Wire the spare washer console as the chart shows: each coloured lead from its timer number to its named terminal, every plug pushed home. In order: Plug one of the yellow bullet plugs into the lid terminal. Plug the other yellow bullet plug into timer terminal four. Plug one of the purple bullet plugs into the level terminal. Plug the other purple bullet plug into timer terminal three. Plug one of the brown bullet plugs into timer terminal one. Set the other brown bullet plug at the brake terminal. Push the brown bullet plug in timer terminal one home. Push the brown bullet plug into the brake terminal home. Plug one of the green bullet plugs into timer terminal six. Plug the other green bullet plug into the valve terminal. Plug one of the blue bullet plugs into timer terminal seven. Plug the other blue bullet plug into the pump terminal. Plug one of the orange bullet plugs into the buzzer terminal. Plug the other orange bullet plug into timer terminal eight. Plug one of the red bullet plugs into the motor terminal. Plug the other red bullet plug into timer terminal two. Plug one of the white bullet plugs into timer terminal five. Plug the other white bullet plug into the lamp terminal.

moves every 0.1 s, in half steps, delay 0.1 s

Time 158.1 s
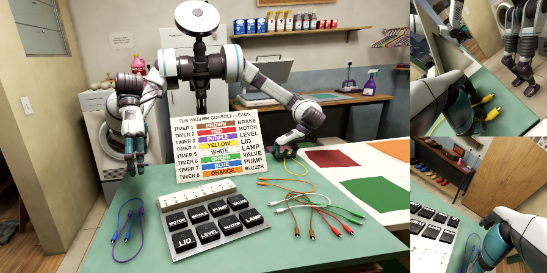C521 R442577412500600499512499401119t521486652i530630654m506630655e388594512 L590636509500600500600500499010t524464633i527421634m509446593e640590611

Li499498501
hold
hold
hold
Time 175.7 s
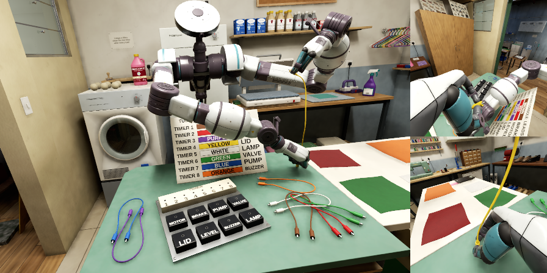C521 R598626481530580552577513437002t521542652i524575654m508555592e453543477 L584527481448583523541500591000t524457633i527430636m509444578e656550578

Rt501498500i500501500
Rm500500501
Rt500498501i499502501
Rt500500501i500500501
Rt500504500i501496500
Rt500505500i501493500
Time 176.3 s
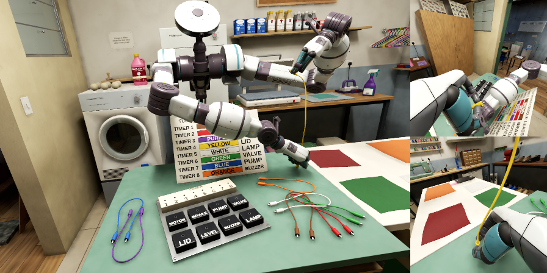C521 R598626481530580552577513437005t522540653i524576655m508555593e453543477 L584527481448583523541500591000t524457633i527430636m509444578e656550578

Rt500505500
Rt500502499i500497499
Rt501510497i502490496m500500497
Rt502517494i503483493m500499496
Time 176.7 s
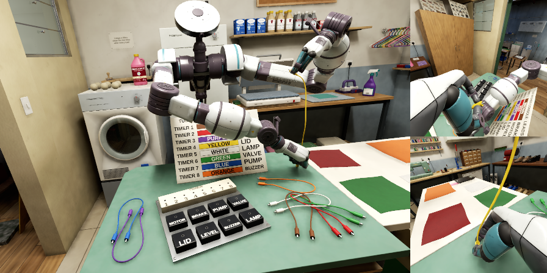C521 R598626481530580552577513437000t522543653i524572655m508555592e453543477 L584527481448583523541500591000t524457633i527430636m509444578e656550578

Rt502520493i503481492
Rt502520493i503481493m500500496
Rm500500496
Rm500500496
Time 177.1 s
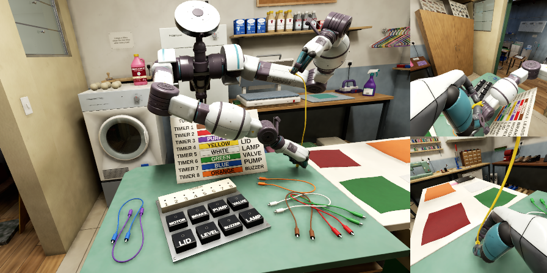C521 R598626481530580552577513437000t521544653i525571655m508554587e453543477 L584527481448583523541500591000t524457633i527430636m509444578e656550578

Rm500500496
hold
Rm500500496
hold
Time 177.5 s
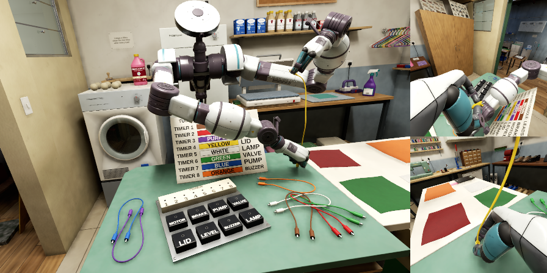C521 R598626481530580552577513437000t521544653i525571655m508554583e453543477 L584527481448583523541500591000t524457633i527430636m509444578e656550578

Rm500501497
hold
hold
R498496500 L506510508498504498500
R496492500 L515524517496512492500
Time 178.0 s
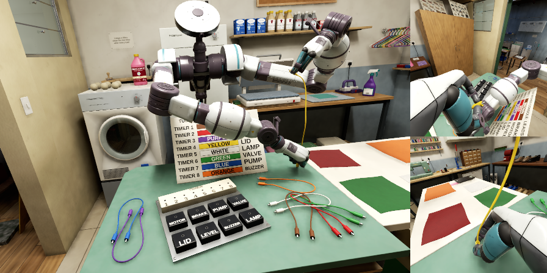C521 R598626481530580552577513437000t521544653i525571655m509555579e453543477 L584527481448583523541500591000t524457633i527430636m509444578e656550578

R494486500 L528548534493522486500
R492478500 L540566546489530479500
R488468499e486472495 L545576551485534477500
R484460499e482462493 L545576551485534477500
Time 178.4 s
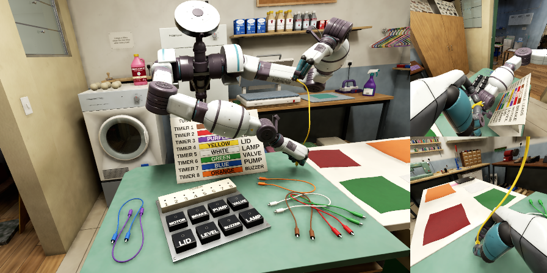C521 R596622480530580552577512437000t521544653i525571655m509555579e450539476 L591539489463590525556501583000t524457633i527430636m509444578e658549590

R482454497500502502500e480460493 L538574546485532481500e514468571
R480454499500504502500e480460493 L530568538487528483500e509482559
R482450499498504502500t504519494m500500499 L526560531489524485500e494532532
R480450499496504504500 L524568529489524487500e481578517
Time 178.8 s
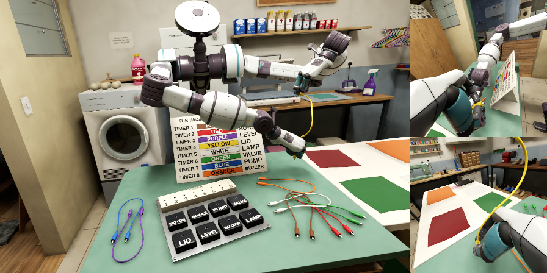C521 R593613480531580551575512436000t521544653i525571655m509555579e447532475 L599553498479595521572501569000t524457633i527430636m509444578e660545601

R478436497494508506500 L526586529487526487500e477586525
R476418499492512506500 L527598527485528485500
R474406503485518509500 L517610519485528487500
R472400504483522513500 L506618506485524489500
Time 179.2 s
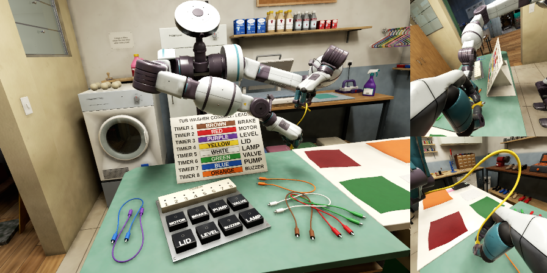C521 R587597479531584544569511429000t522544653i525571655m509555579e441512474 L606574504492599511585501552000t524457633i527430636m509444578e654566609

R476396507481528519500e503388516 L493624490488518491500
R480400505479532523500e525380523 L485624475492514494500
R488396505479534525500e542374532 L480620465492510494500
R494402508481534527500e554380539 L476620461492508496500
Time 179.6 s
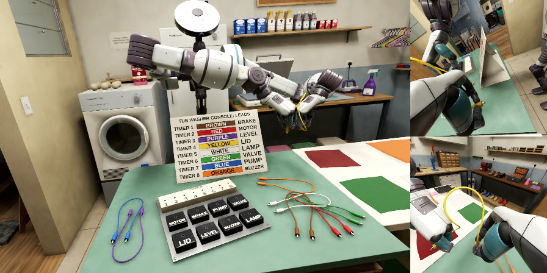C521 R582578480529592527553508416000t522544653i525571655m509555579e441494477 L604597501497600504591501541000t524457633i527430636m509444578e649575611

R502398508480534529500e571380550 L472608456494506498500
R508404508484534529500e581392556 L470600454496504498500
R518414507486530529500e585420553 L474578459
R524426505489528527500e580466534 L480554467
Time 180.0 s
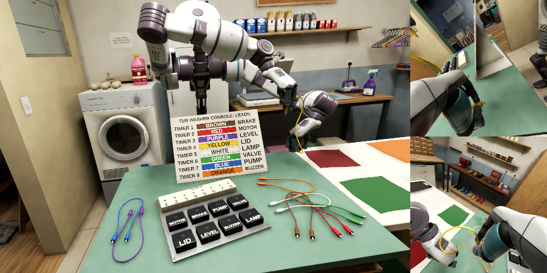C521 R581557480516598508529504404000t522544653i525571655m509555579e454470487 L599622492499600501593500536000t524456633i527430636m509444578e643587605

R522446505493520522500e563504513 L487530479
R516466503495514514500e548520503 L493516488498500500500
R508484502498508508500e526516499 L494506494
Re512506501
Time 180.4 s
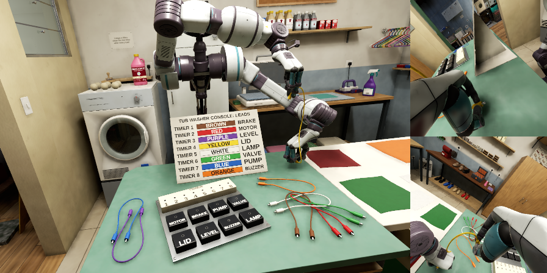C521 R585544481502600501511500401000t522544653i525571655m509555579e468469491 L596630487500600500593500536000t524456633i527430636m509444578e639592601

hold
hold
hold
Lt500495498i501506497
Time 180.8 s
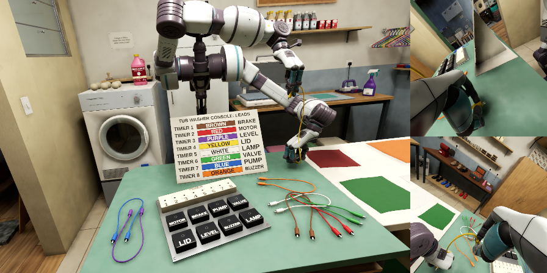C521 R585544481501600500511500401000t522544653i525571655m509555579e469468491 L596630487500600500593500536000t524456633i527430636m509444578e639592601

Lt500499499i500502499
Lt500501500i500499500
hold
Lt501501500i500499500
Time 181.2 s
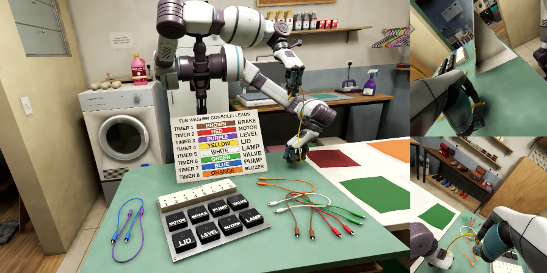C521 R585544481501600500511500401000t522544653i525571655m509555579e469468491 L596630487500600500593500536000t523458633i527430636m509444578e639592601

Lt500502500i499497500m500500502
Lt500505500i499493500m500501507
Lt500508500i499491499
Lt500510502i499490500m500500507
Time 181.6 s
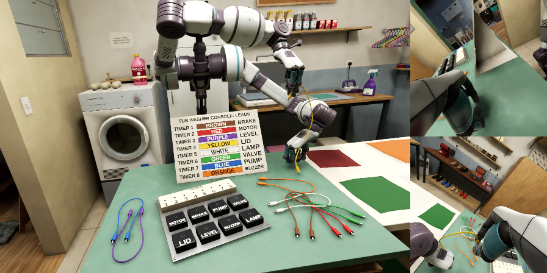C521 R585544481501600500511500401000t522544653i525571655m509555579e469468491 L596630487500600500593500536004t524460633i527426636m509444581e639592601

Lt500507500i499492500m500500507
Lm500501506
Lt501500499m500501505
Rt504519493
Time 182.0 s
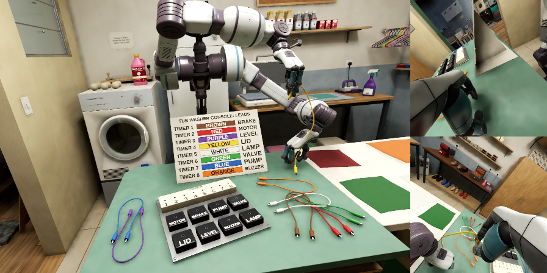C521 R585544481501600500511500401000t522544653i525571655m509555579e469468491 L596630487500600500593500536018t524469634i525416636m509445590e639592601

hold
hold
R500494500e496510494 L498500504
R500490500e497518490 L495498512
